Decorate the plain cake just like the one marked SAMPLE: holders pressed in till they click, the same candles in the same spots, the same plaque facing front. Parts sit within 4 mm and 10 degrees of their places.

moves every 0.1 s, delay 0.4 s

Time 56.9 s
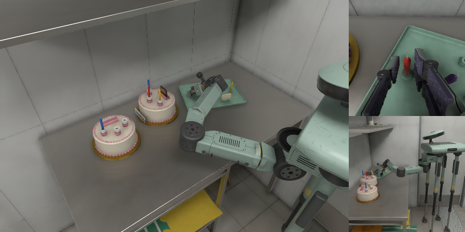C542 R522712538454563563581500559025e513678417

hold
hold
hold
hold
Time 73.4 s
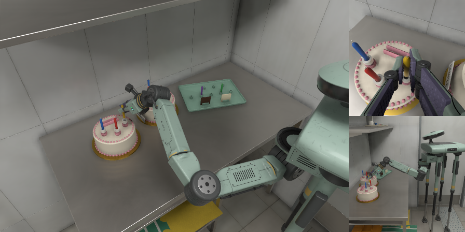C542 R441680460433562541552499586008e519675359

R500507500
R500503500
hold
R500502500
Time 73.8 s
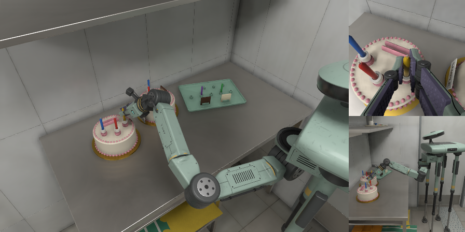C542 R441685460433562541552499586008e519678359

hold
R500502500500500500516
hold
hold
hold
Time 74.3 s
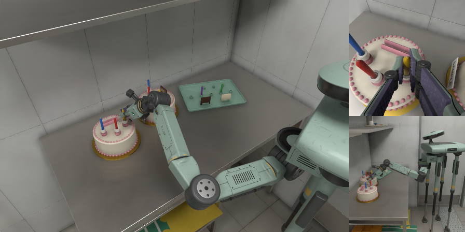C542 R441686460433562541552499586008e519679358

hold
hold
R504497498
R510491494
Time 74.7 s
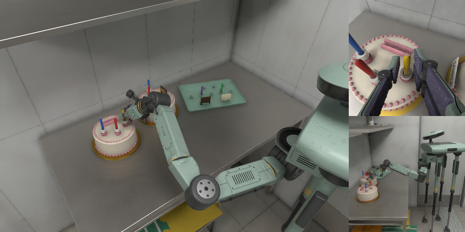C542 R441687460433562541552499586025e519679358

R516485490
R521481489500501500500
R527481494499504499500
R532484505499510499500
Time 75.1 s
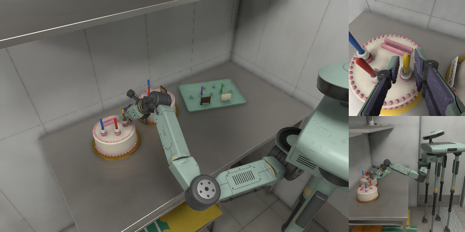C542 R443686460433562541552499586025e519679358

R533489515499515499500
R528495519500517499500
R525498520500519499500
R523499520499519499500
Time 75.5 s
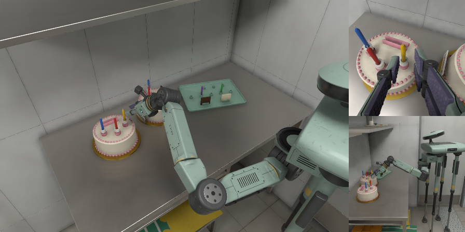C542 R453678457435562544556500583025e522675352

R521499520499519499500
R520500519499519499500
R521501519499519499500
R520501519499519499500
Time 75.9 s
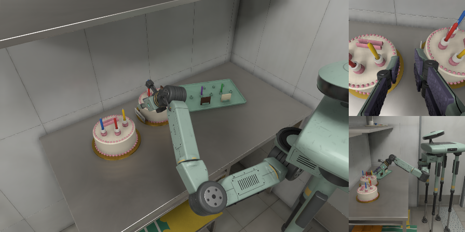C542 R465676464449563559575500566025e522677352

R521501520499519499500
R520501520500518500500
R520501520500519500500
R519502519499519499500
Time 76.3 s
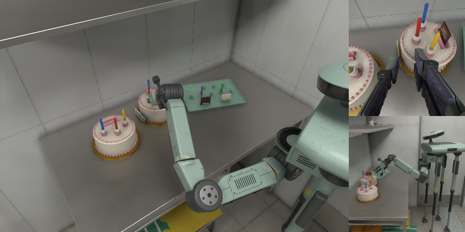C542 R475676473468565569591500542025e520680355

R520502519499518500500
R520503519499518500500
R520503519499519500500
R520503520499519500500
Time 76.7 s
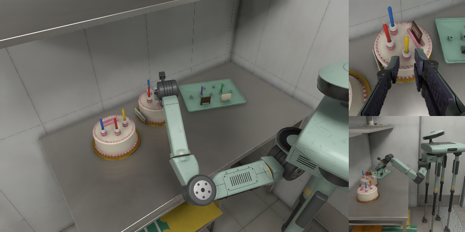C542 R484676482490566575599500514025e517683362

R519503519499518500500
R519503519499518500500
R520504519499519500500
R520505519499518500500
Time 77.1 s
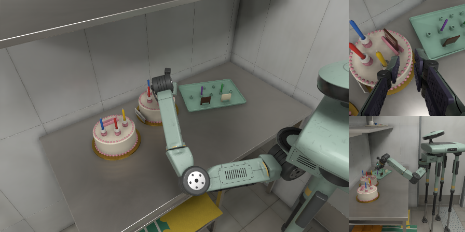C542 R492677490511567573599500486025e513685372

R519505518499518501500
R519505518499518501500
R519507518499518501500
R520508518499519500500
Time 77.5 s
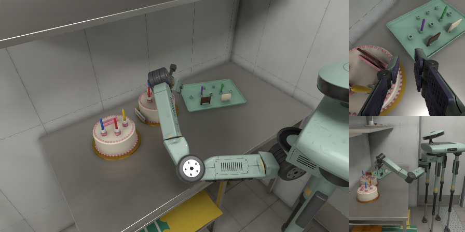C542 R501679498531568566591499458025e511685385

R518509517499518500500
R519510517500518501500
R518511516500518501500
R518512516499518501500
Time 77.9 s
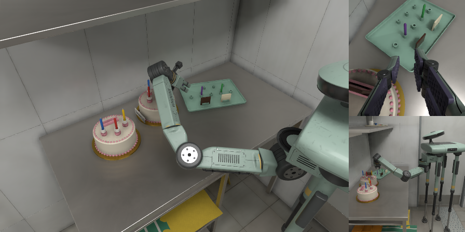C542 R510682506547569554576500435025e510684399

R518515515499518501500
R519519514500518501500
R520526514500517501500
R520533513500515501500
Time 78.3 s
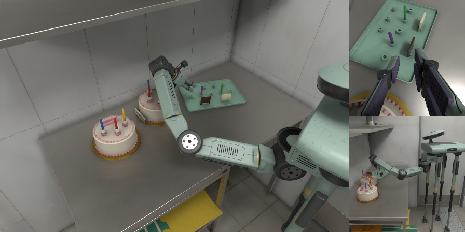C542 R518686514560570539554500416025e512684414

R516532510500510501500
R510525505
R506515502
R502506500500500500500
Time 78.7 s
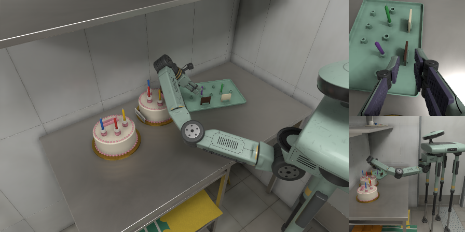C542 R526696520567571521530500405025e516685428

hold
hold
R505507502500500501500
R510513505
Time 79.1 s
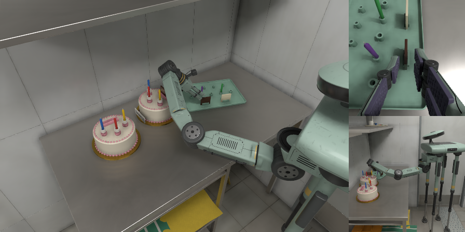C542 R531705522568571517524500403025e518690431

R512515505
R512513504
R510511502
R507509502
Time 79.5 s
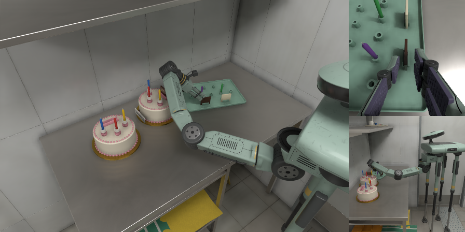C542 R533709523567572517524500403025e518692431

R504504501
hold
R500500500
R500500500499500500475
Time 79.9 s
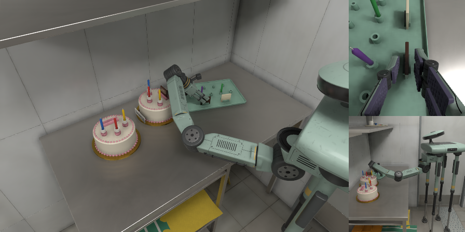C542 R537713524567572517524500403025e518695431

R500500500
hold
hold
hold
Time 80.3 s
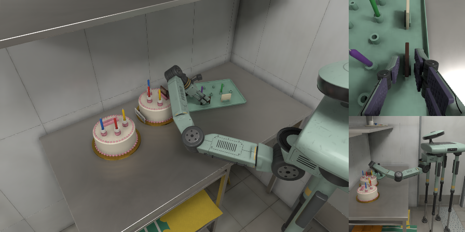C542 R537714524567572517524500403025e518696430

hold
hold
hold
hold
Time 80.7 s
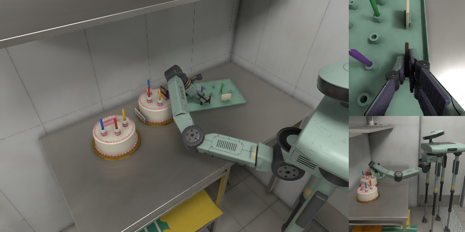C542 R537714524567572516524499403006e518696431

hold
R500492500
R500484500
R500479500
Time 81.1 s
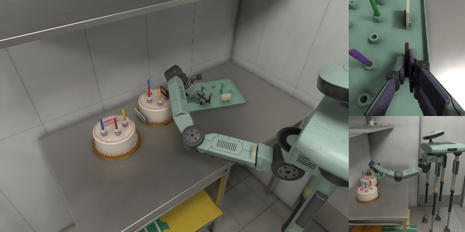C542 R537714524567572516524499403005e518696431

R500475500500499500500
R499463500500494500500
R498455499501488500500
R496457498501484500500
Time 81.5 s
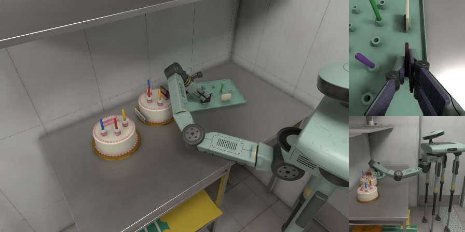C542 R537708524567572516524499403005e518693432

R495464499500483500500
R494469499500482500500
R493473498500481500500
R490475496501481499500
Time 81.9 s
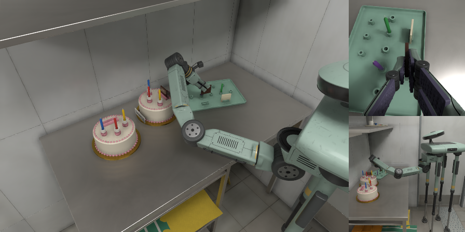C542 R536690524563573527539500408005e516684428

R489478495501482499500
R488480495500481500500
R487480494500481500500
R484482493500482500500
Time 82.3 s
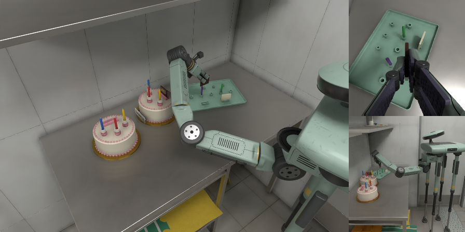C542 R534679523555573542561500421005e514680421

R482483492500481500500
R482486491500482500500
R480487491500482500500
R478489490500481500500
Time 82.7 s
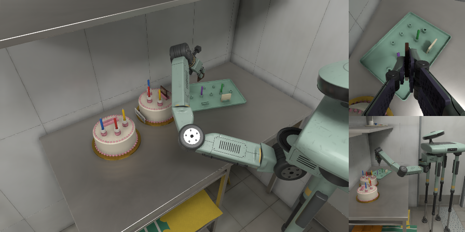C542 R528670521541572556581500441005e512675412

R478492489500481500500
R477494489501481500500
R478495489500482500500
R478496489500482501500
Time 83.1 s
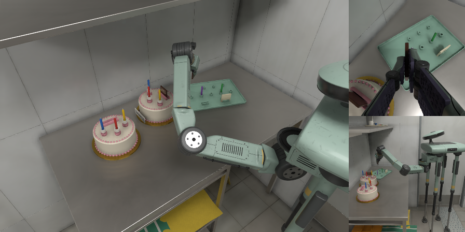C542 R519664517524572565594500466005e512669402

R477496489500481501500
R477498488500481500500
R477499488500481500500
R477499489500482500500e504491491
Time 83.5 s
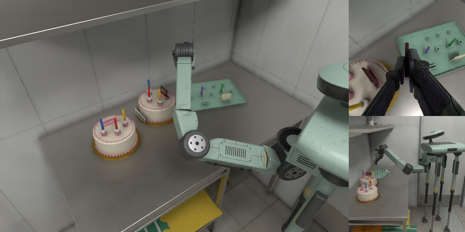C542 R510661512504572569600500494005e513664393

R477500489500482500500
R476501488500481500500
R477501487500481500500
R477502488500481501500
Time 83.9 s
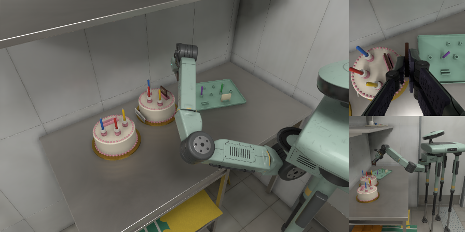C542 R499660507484572568597500523005e515658386

R477503488499481501500e502495500
R478502488500481500500e499501504
R478503488500481500500e500498505
R477504488500481500500e500497506
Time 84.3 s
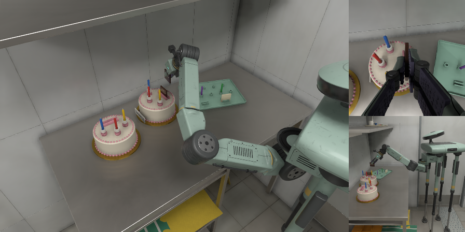C542 R489661502466572560587500550005e517654383

R477503488500481500500e498502509
R477504488500481500500e498502511
R477505488499481500500e500498510
R478504487499481501500e500497511
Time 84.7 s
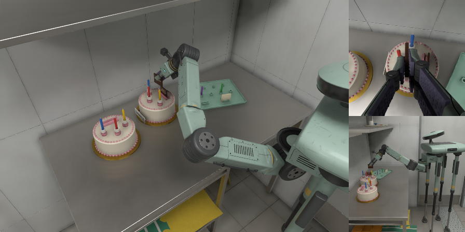C542 R478662496448572546567500575005e518652384

R479504488500481501500e497505514
R478505488500481500500e497505515
R478506488500481500500e499501515
R478505488500481501500
